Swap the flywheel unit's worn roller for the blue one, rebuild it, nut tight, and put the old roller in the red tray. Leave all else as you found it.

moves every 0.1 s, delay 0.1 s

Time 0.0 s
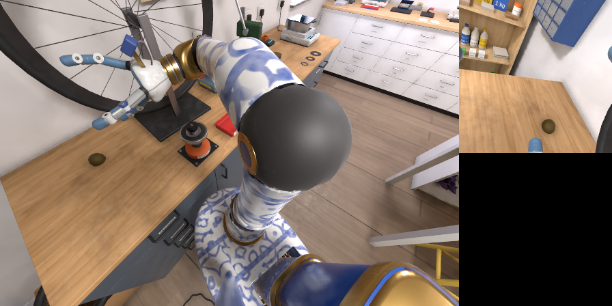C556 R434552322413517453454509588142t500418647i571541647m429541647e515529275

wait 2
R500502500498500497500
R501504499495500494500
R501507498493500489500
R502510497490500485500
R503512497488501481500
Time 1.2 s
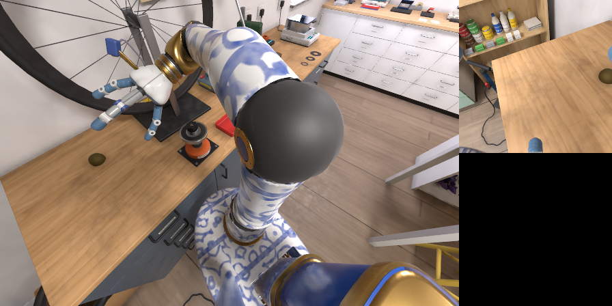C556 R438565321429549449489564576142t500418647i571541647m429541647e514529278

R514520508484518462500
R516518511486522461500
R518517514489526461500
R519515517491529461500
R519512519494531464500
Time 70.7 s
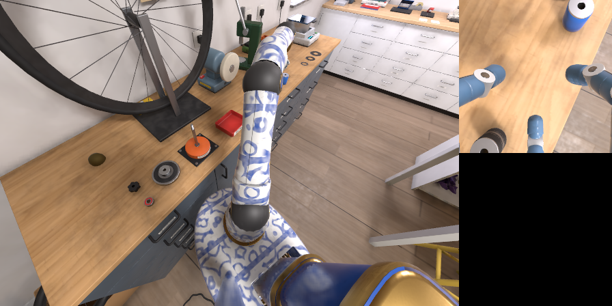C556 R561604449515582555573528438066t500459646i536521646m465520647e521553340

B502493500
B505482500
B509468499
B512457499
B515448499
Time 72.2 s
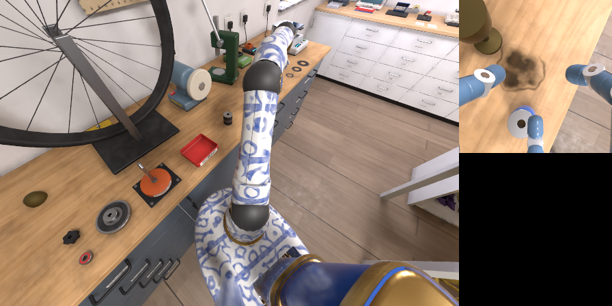C556 R561604449515582555573528438066t500459646i536521646m465520647e521553340

hold
hold
hold
hold
R496503495
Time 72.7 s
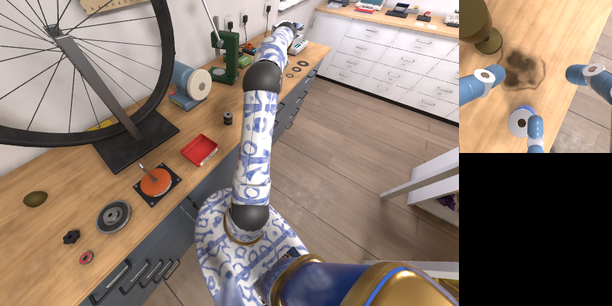C556 R561604449515582555573528438066t500459646i536521646m465520647e521553339

R492507488500499500500
R486511479499498500500
R483516474499498500500
R484523477
R489529485499499500500
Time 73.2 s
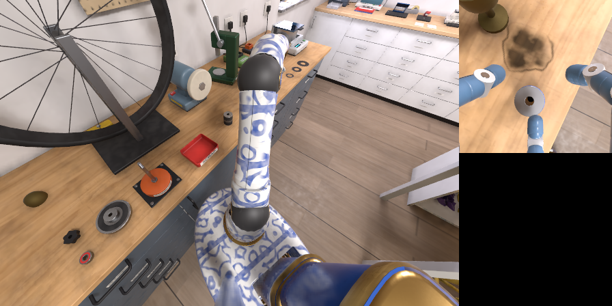C556 R554611440514582555575528440066t500459646i536521646m465520647e517545331

R495532493
R498531497
R500526499
R501518500
R501510500
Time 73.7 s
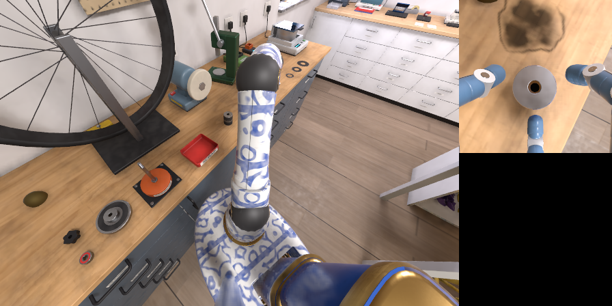C556 R553626438513583554575528440066t500459646i536521646m465520647e517547332

hold
hold
hold
Rt500505500i496498500m504498500
hold
Ri496498500m504498500
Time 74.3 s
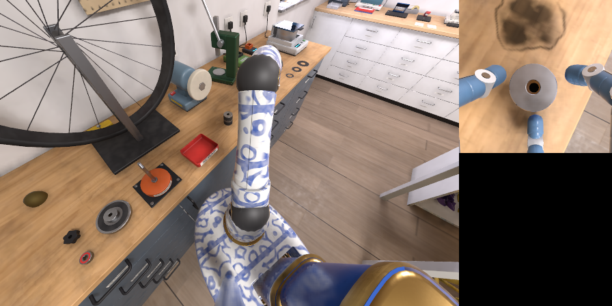C556 R553627438513583554575528440060t500462646i533519646m467519647e517547333

Rt500505500i496497500m504498500
Rt500505500i496497500m504498500
Ri496497500m504497500
Rt500499500i496498500m504497500
Rt500499500i496498500m504497500
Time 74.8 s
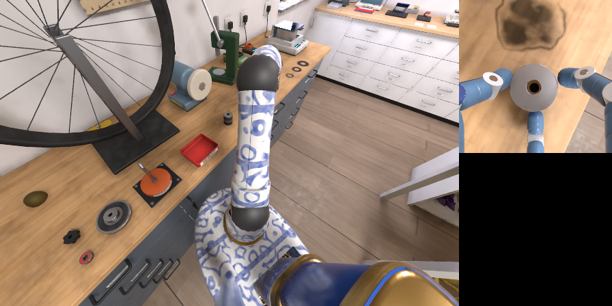C556 R553627438513583554575528440049t500467647i528516646m472516647e517547333

Ri496498500m504498500
Ri496498500m504498500
Ri496498500m504498500
Ri501500500m504498500
Rt500503500i497498499m503498499
Rt500508498i490494496m509495496
Rt500513496i483491493m515491493
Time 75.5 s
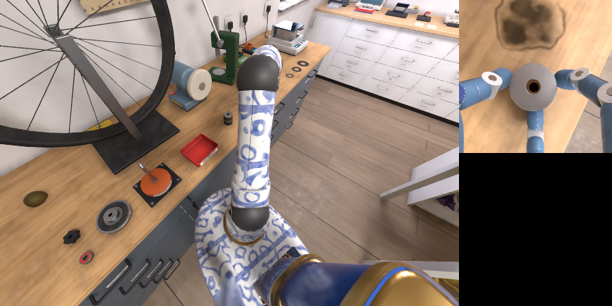C556 R553627438513583554575528440043t500467647i525514647m477513647e517547333

Rt500513495i483490492m516491492
R500495500
R500486500499498500500t500512496
R499474499499496500500i485489493
R498463498498495499500m514494494
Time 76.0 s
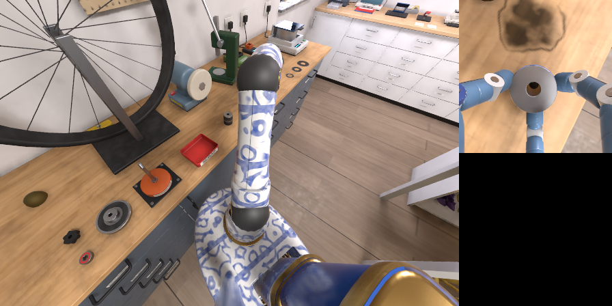C556 R553621438512584554577527442039t500469646i523515646m479511645e517546331

R493458493497493499500
R487457487497490499500
R480462478496488499500
R473471470496487499500
R468479465496487499500i486488493
